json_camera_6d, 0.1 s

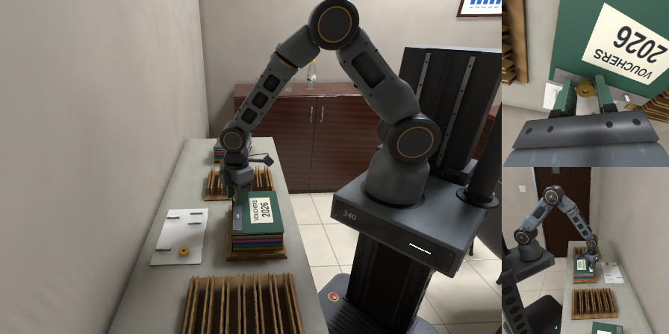R -39 85 843, 1 89 46, 57 37 -73, 33. Base. Camera 569, -1 -89 -46
{"arm": {"position": [-0.039, 0.085, 0.843], "rotation": [0.821, -0.270, 0.502, 0.570, 0.373, -0.732], "gripper": 0.033}, "base": [0.000, 0.000, 0.000]}

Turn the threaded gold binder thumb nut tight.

{"arm": {"position": [-0.039, 0.085, 0.843], "rotation": [0.442, -0.419, 0.793, 0.897, 0.194, -0.398], "gripper": 0.033}, "base": [0.000, 0.000, 0.000]}
